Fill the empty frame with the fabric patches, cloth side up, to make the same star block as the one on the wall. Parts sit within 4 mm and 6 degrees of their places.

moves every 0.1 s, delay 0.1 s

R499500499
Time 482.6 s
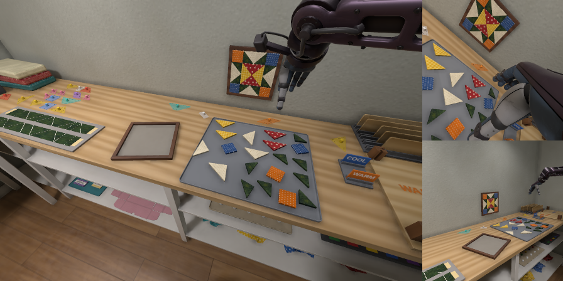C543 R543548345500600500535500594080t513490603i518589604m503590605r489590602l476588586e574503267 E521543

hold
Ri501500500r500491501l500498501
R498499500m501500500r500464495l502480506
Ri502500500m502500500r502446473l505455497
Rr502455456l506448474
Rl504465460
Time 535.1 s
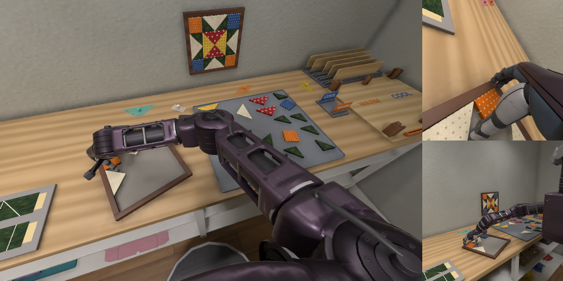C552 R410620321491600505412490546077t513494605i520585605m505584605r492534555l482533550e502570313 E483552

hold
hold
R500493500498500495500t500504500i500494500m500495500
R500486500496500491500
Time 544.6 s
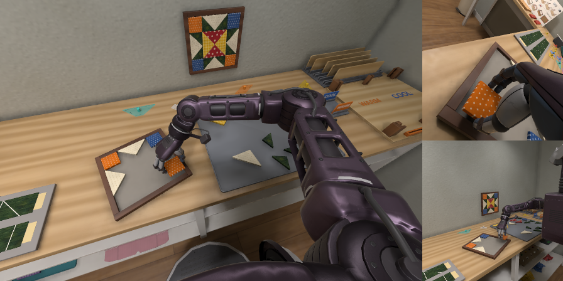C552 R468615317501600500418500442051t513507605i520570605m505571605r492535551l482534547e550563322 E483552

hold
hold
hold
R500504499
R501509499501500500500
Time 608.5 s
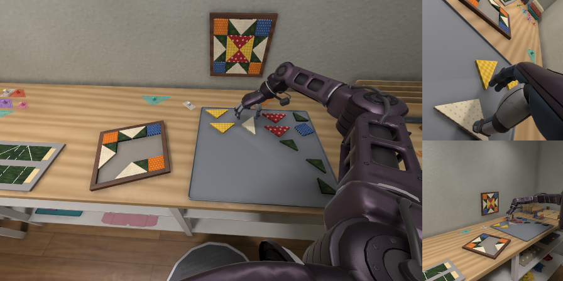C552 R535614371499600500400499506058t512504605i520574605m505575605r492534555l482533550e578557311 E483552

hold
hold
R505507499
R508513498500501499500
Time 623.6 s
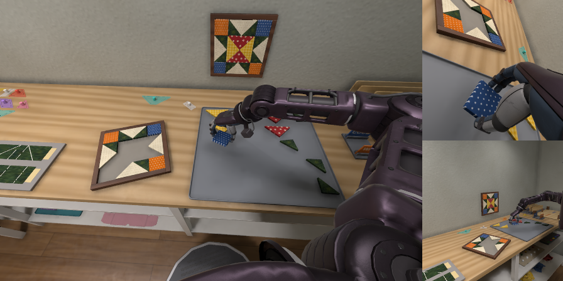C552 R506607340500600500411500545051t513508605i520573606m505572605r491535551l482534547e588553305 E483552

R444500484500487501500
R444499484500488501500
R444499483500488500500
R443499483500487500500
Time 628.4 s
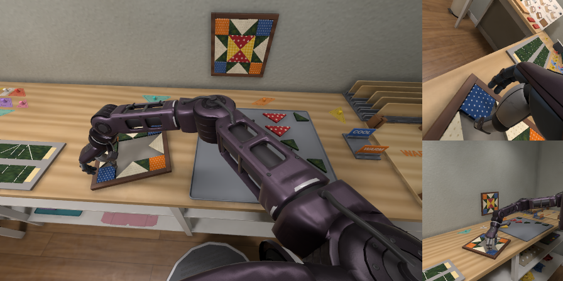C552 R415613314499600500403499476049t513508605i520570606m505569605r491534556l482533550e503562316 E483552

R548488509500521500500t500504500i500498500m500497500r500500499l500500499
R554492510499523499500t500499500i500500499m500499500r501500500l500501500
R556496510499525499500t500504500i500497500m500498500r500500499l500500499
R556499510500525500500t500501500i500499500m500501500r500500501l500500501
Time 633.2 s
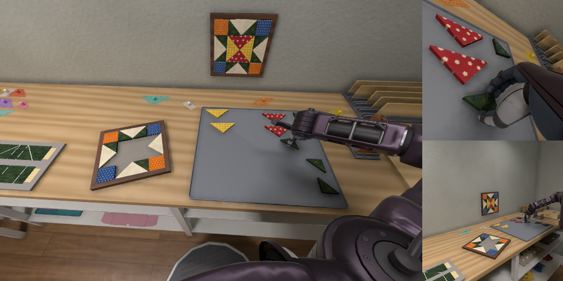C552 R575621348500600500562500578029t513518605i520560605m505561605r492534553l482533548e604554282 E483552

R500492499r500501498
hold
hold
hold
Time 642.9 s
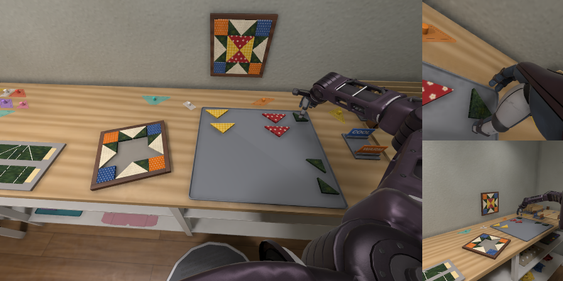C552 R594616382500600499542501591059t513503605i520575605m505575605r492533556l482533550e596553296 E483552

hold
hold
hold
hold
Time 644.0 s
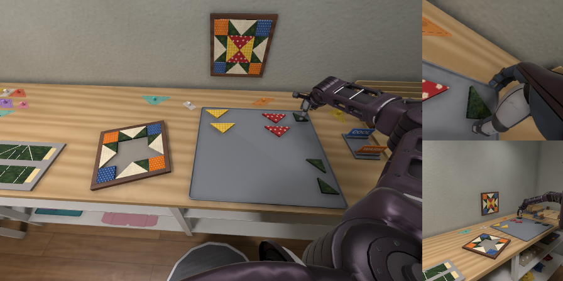C552 R596618383500600500543500590059t513503605i520575605m505575605r492533556l482533550e595554297 E483552

R510501518505500498500
R513501522505500498500
R512502520505500497500
R509503514505500497500
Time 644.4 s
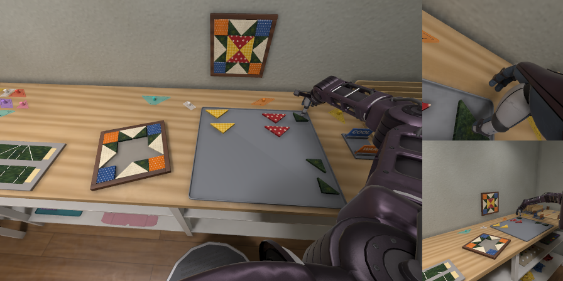C552 R600619390503600507543493590059t513503605i520575605m505575605r492533556l482533550e591556300 E483552

R504505507
R501506502
R498505498
R497502496
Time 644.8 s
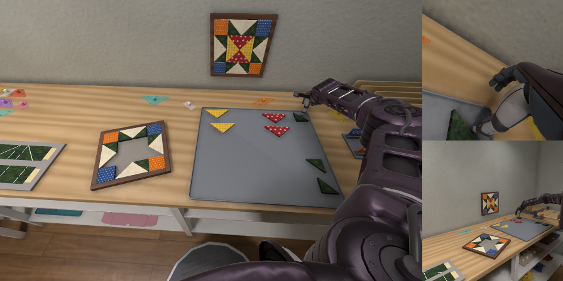C552 R602621394505599510543489590059t513503605i520575605m505575605r492533556l482533550e588559304 E483552

R496500495e503497498
R495500495e503497497
R495499495e503496497
R495498494
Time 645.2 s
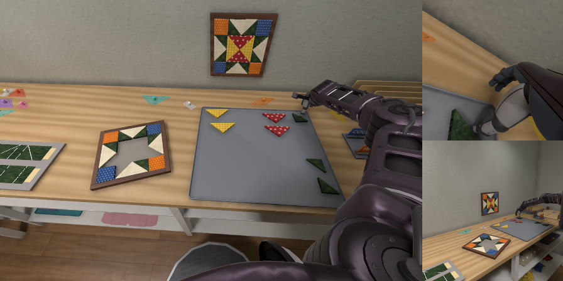C552 R601621392505599510543489590059t513503605i520575605m505575605r492533556l482533550e589558303 E483552

R497493496
R498489498500499500500
R497490498499492500500
R495494495498485500500
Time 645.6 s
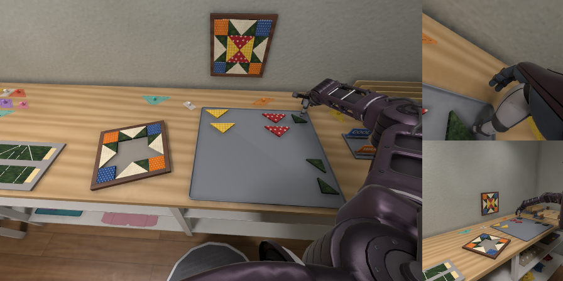C552 R600619391505599510542489590059t513503605i520575605m505575605r492533556l482533550e591556301 E483552

R492497492497481501500
R489498489497480501500
R487499487497480500500
R486499485497480500500
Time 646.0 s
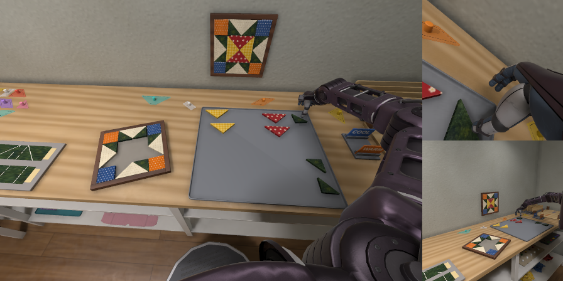C552 R597618388502600507517493598059t513503605i520575605m505575605r492533556l482533550e593555298 E483552

R486499485496480500500
R487498487496480501500
R490499490496480501500
R493499494497481500500
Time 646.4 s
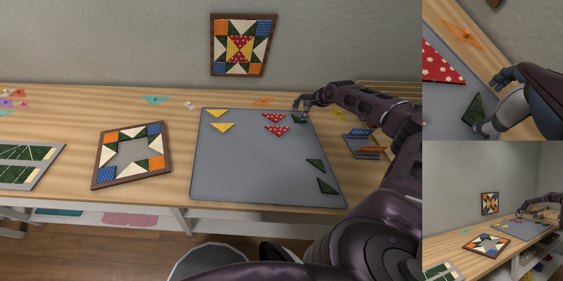C552 R592618383500600502489498599059t513503605i520575605m505575605r492533556l482533550e596555295 E483552

R495499497498488500500
hold
R499499498500499500500
hold
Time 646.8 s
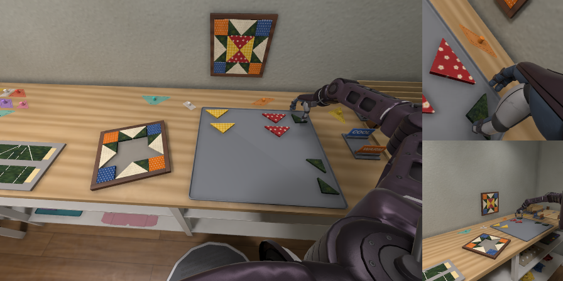C552 R590618382500600500475500597059t513503605i520575605m505575605r492533556l482533550e596556295 E483552

R499499499
R499502499500499500500
R499507498500497500500
R500510498501496499500
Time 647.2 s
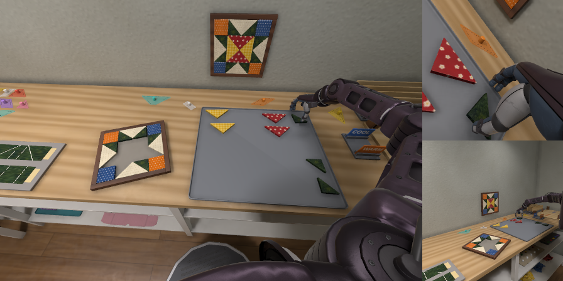C552 R590619381500600500474500596059t513503605i520575605m505575605r492533556l482533550e596556295 E483552

R500510499
R500508499
R499504499
R498502499t500510500i500489500m500490500
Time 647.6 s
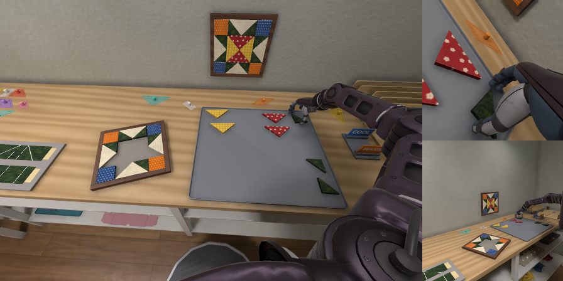C552 R591623381500600501471500596059t513503605i520575605m505575605r492533556l482533550e595558296 E483552

Rt500502500i500499500m500498500r500500499l501500499
R499500499t500502500i500499500m500499500r500501498l501500498
Rt500502500i500495500m500495500r500501500l501500500
Rt500502500i500496500m500495500r500500501
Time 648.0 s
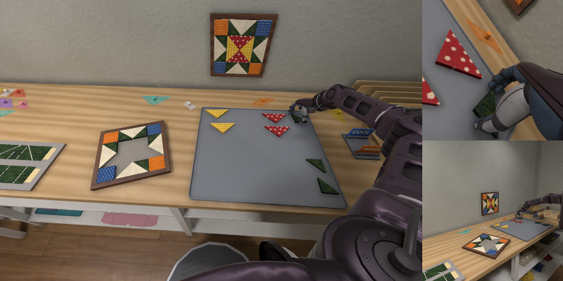C552 R591623381500600501471500596052t513507605i520572606m505572605r492534554l482533549e595559296 E483552

Ri500496500l500500501
R499493499t500503500i500497500m500497500
R499483499
R499480498t500499500i500499500m500499500
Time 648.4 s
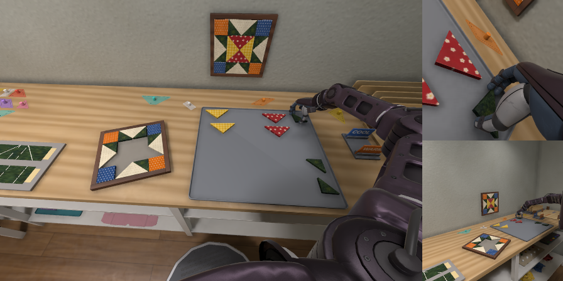C552 R591622381500600501471500596044t513509605i520567606m505566606r492534556l482533550e595558296 E483552

R499487498t500501499i500499499m500498499r500500499l500500499
Rr500500498l500500498
R499499500t500503500i499498500
Rt500503500m500498500r500500498
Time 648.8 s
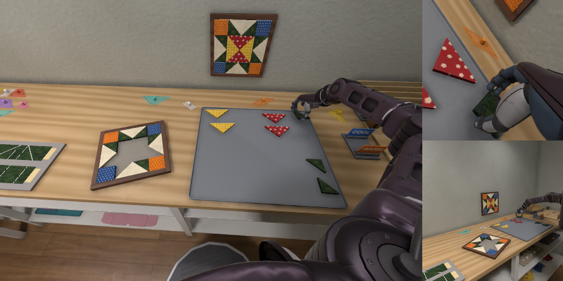C552 R591617381500600501471500596044t513509604i520565605m505565605r492534554l482533549e596556295 E483552

R498497499r500501499
R492488497t500503500i500498500r500501499
R485479495l500501499
R473478491499499500500
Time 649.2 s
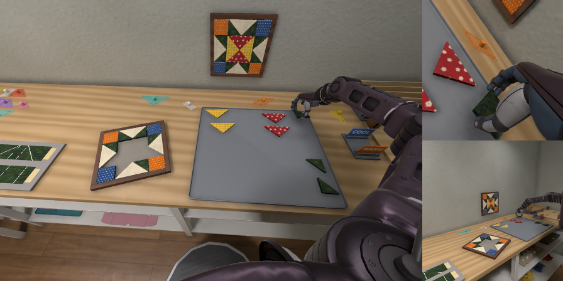C552 R589615381500600501471500596043t513509605i520565606m505565605r492534553l482533548e597556294 E483552

R463482487499498500500
R453487485500498500500e506492494
R446491483500498501500e503493497
R443496482500497501500
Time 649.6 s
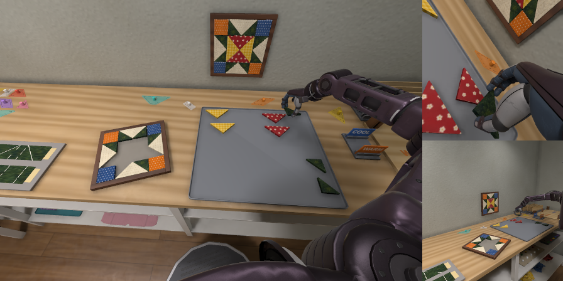C552 R573608376501600500469500595043t513509605i520565606m505565605r492534553l482534547e599552291 E483552

R444499482
R444499483500498500500
R443499483500498500500
R443500482500497500500
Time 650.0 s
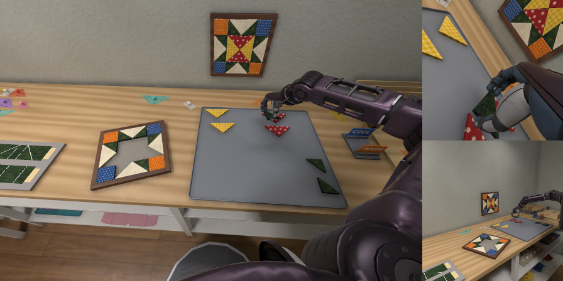C552 R551607369501600501466500594043t513509605i520565606m505565605r492534553l482534547e598551293 E483552

R443500482499497501500
R443500482499497501500e482498521
R444500483
R445499483500498500500
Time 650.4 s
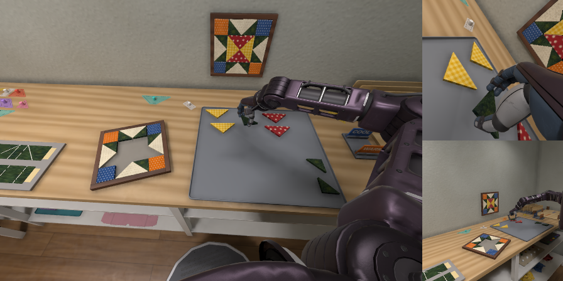C552 R528607362500600500462500592043t513509605i520565606m505565605r492534553l482534547e592552300 E483552

R444499482500497500500
R444500482500497500500
R444500482500498500500e463503525
R444499482500498501500e459502524
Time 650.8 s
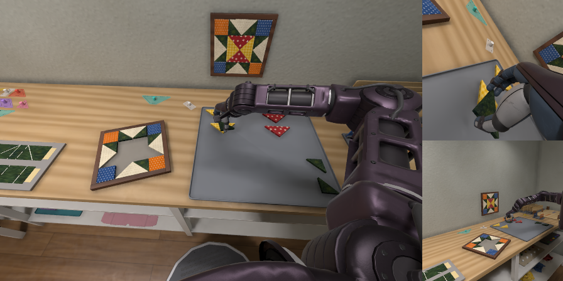C552 R505607355500600500459500591043t513509605i520564606m505565605r492534553l482534547e581553310 E483552

R444499482500497500500e458500522
R444500482500497500500
R444499483
R444500482500498501500e449498514
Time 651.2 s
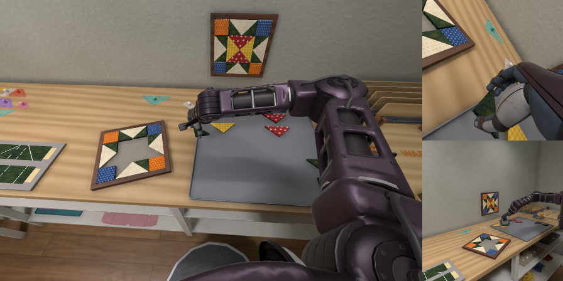C552 R483608348500600500456500590043t513509605i520564606m505565605r492534553l482534547e563553320 E483552

R444500482500497500500e447491512
R444502482501497500500e444487508
R445506482501498500500e444490504
R450509484500498500500
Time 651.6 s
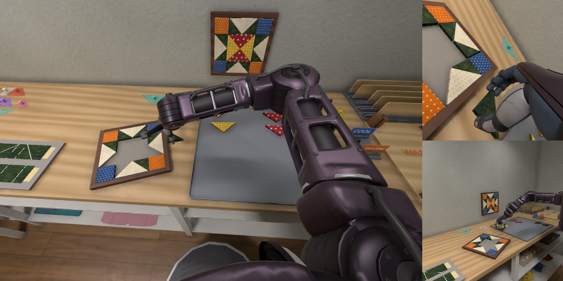C552 R460607341500600500453500588043t513509605i520564606m505565605r492534553l482534547e541550324 E483552

R457514485500498500500
R469517489t499503500m501498500
R479518492
R490512496
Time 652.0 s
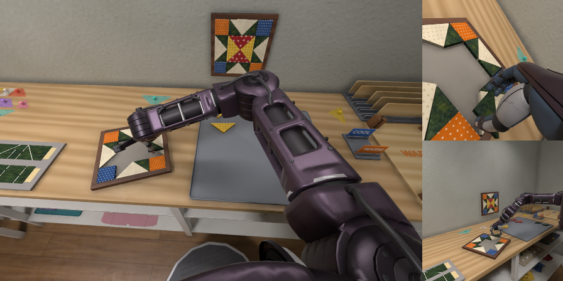C552 R445614336501600500451500587043t512509605i520564606m505565605r492534553l482534547e523553323 E483552

R496505498
hold
hold
R500499499500499500500
hold
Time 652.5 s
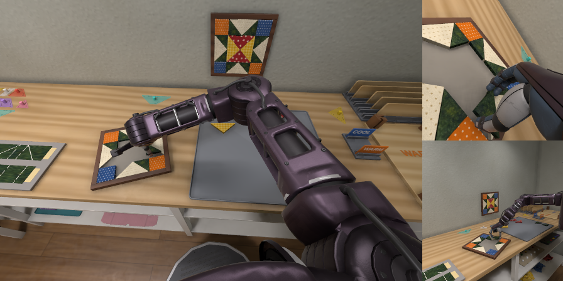C552 R443617335500600500451500587043t512509605i520564606m505565606r492534553l482534547e520556323 E483552

hold
R500505499500501500500
R500511499500502500500
R500511499500502500500t501503500
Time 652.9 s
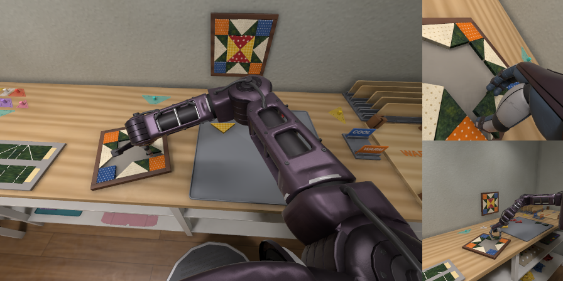C552 R443617335500600500451500587043t512509605i520564606m505565606r492534553l482534547e520556323 E483552

R499507500
Rt500501500i500499500m500499500
Rt500499500i500501500m500501500
Rt499497500i500504500m500504500
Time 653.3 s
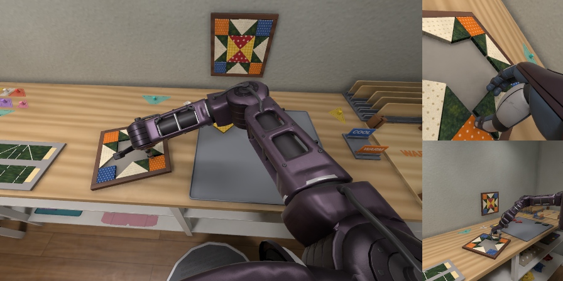C552 R443621336500600500453500588043t513509605i520564606m505565606r492534553l482534547e520559322 E483552

Rt500495500i500505500m500505500
Rt500496500
Rt500499500
Rt500501500i500503500m500503500r500500501l500500501
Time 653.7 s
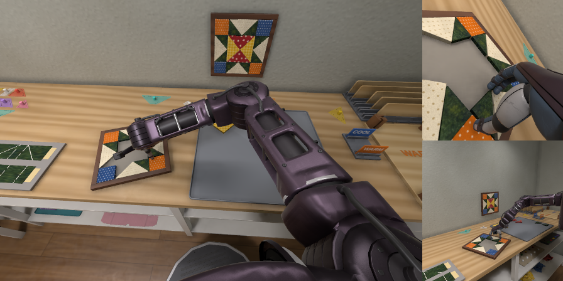C552 R443621335500600500452500588052t512505605i520569606m505570606r492534553l482534547e520559322 E483552

Rt500502500r500500502
Rl500499502
hold
Rr500499501
R501500498
hold
R500500499l500500501
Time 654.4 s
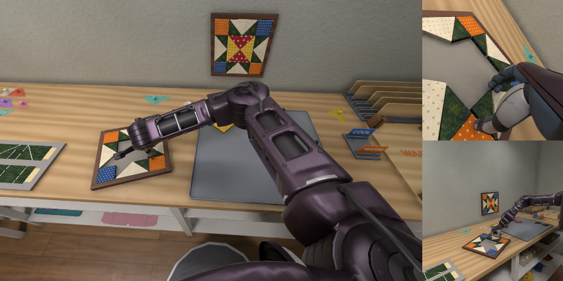C552 R443621335500600500452500588053t512507605i520572606m505572606r492534555l482533549e520559322 E483552

hold
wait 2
R500496498504500502500e502495501
R499493499507500504500m500499499
R492493505507500504500
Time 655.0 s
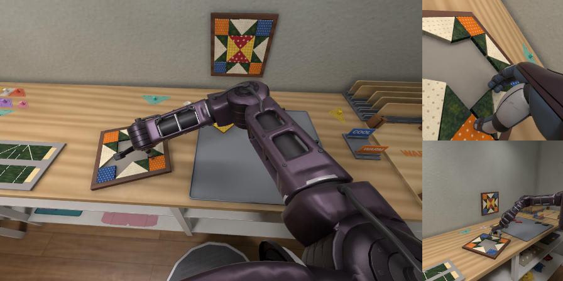C552 R443620335499600502452498588053t512507605i520572606m505572606r492533555l482533550e520558322 E483552

R484497510505500503500
R479499513504500502500
R480500513504500502500m500501501
R487503509
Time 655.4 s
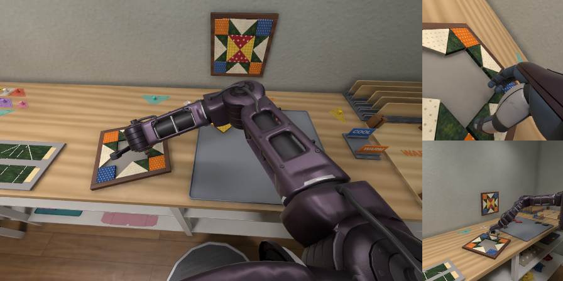C552 R438618339495599509453489587052t512507605i520572606m505571605r492533555l482533550e517558322 E483552

R495507503
R502505499
R504502498
R505500498
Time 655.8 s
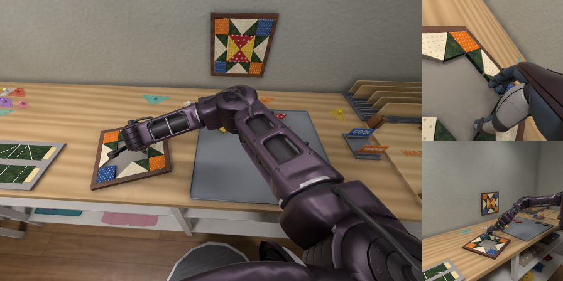C552 R435620342494599511453487587052t512507605i520572606m505572606r492533555l482533550e515560321 E483552

R505500499
hold
hold
hold
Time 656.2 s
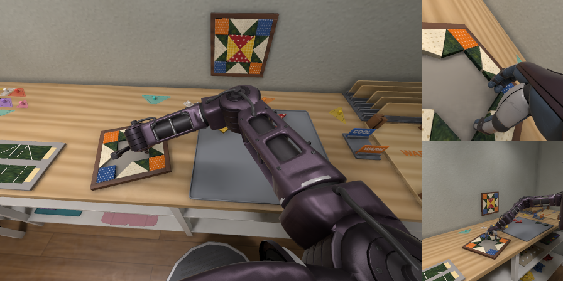C552 R437620342493599512453487587052t512507605i520572606m505572606r492533555l482533550e516560321 E483552

R499493500494500496500t500494500i499507500m500506500
R500486501489500493500t500485499i499515499m500515499e493483500
R505478502490499495500e503478503
R514475503i500509499
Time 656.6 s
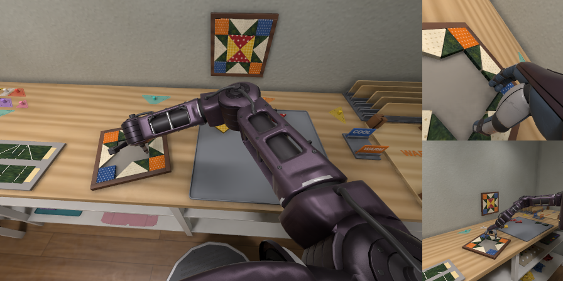C552 R437618342498600504453496588064t512501605i520578606m505578606r492533555l482533550e515558321 E483552

R527476507499497500500m500503500
R538480511500496500500
R547487514500495500500e551489506
R553493516500494499500
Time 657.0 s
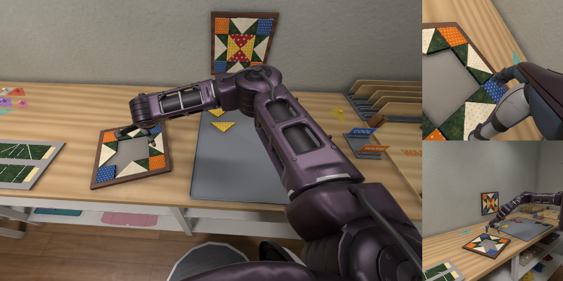C552 R447608345499600500449500586080t512492604i520587605m505587605r492533555l482533550e526550324 E483552

R556497517500494499500
R557499517500494500500
R555499517500494500500
R555499517500494500500
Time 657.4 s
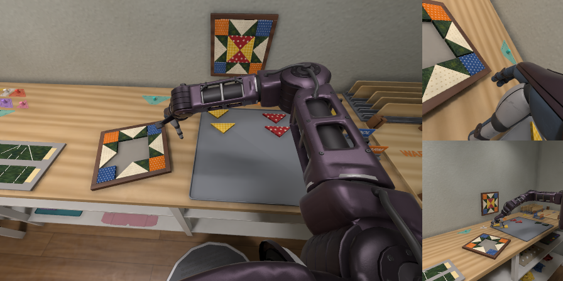C552 R469608352500600500442500582080t512492604i520587605m505587605r492533555l482533550e549549323 E483552

R556499517500494500500
R556500517500494499500
R556500517500494499500
R555500517500494500500
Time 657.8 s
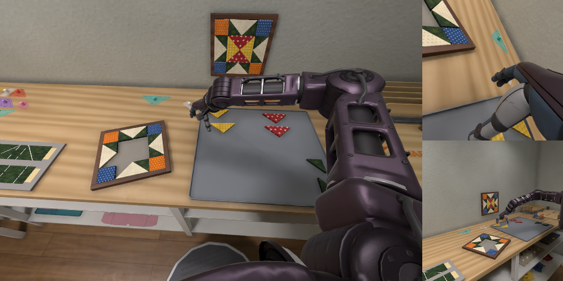C552 R492608359499600500435499576080t512492604i520587605m505587605r492533555l482533550e569549317 E483552

R556499517500494500500
R556500517500494499500
R556500517500493499500
R555500517500493500500
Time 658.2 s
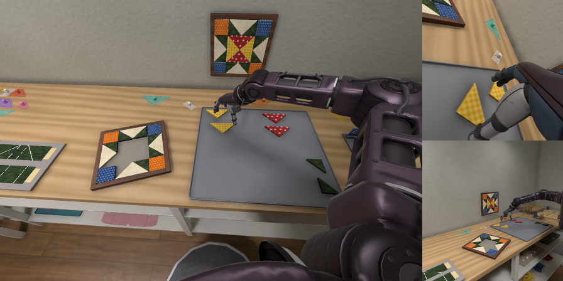C552 R515608367499600500429500571080t512492604i520587605m505587605r492533555l482533550e582550309 E483552

R556499517500494500500e515498488
R556500517500494499500e510498491
R556502517501493499500e505504495
R555507516501493500500
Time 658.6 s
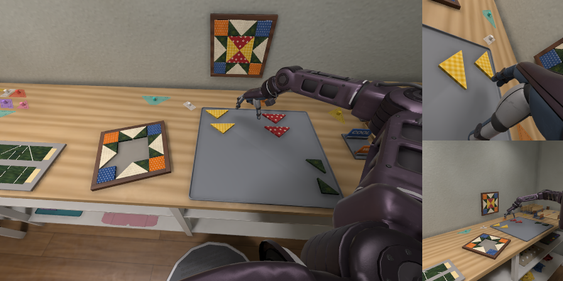C552 R538608374499600500424500565080t512492604i520587605m505587605r492533555l482533550e588550304 E483552

R550511515500494500500
R543516513500495499500
R531519510501496499500
R521520506
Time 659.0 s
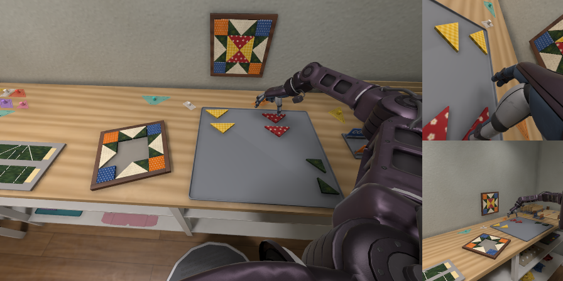C552 R558612381499600499418500558080t512492604i520587605m505587605r492533555l482533550e586555305 E483552

R510513502500499499500
R503505500
hold
hold
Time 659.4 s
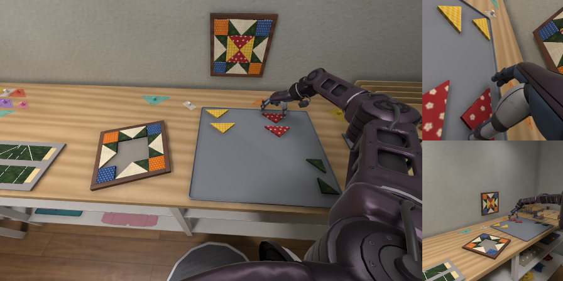C552 R564618383500600500417500556080t512492604i520587605m505587605r492533555l482533550e583559307 E483552

hold
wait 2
R499498499
hold
hold
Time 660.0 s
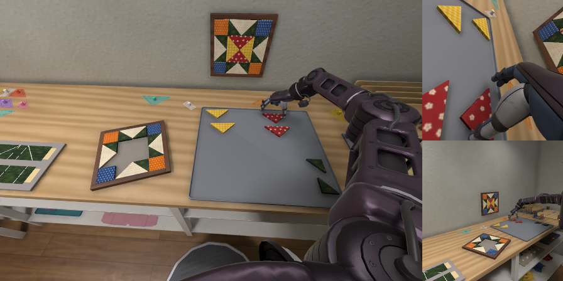C552 R564618383500600500417500556080t512492604i520587605m505587605r492533555l482533550e583559307 E483552

hold
R499504500
R499510500
R499512499
R499510499501500500500
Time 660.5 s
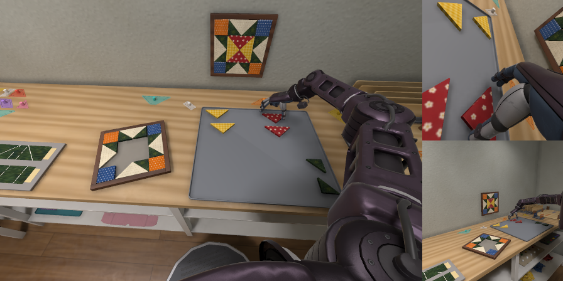C552 R564621383500600500417500556080t512492604i520587605m505587605r492533555l482533550e582560308 E483552

R499506499
Rt500507501i500494501m500495500
R499501499t500508501i500493501
Rm500495500
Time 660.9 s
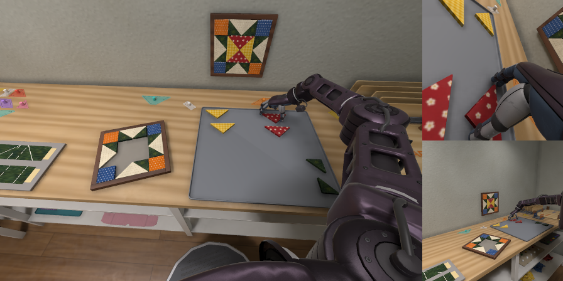C552 R564623383500600501417499556077t512495604i520584605m505585605r492533555l482533550e582562308 E483552

Rt500505500i500496500m500495500
Ri500496500m500495500
Rt500501500i500501500m500499500
R500497498t500502500i500501500r500500499l501500499
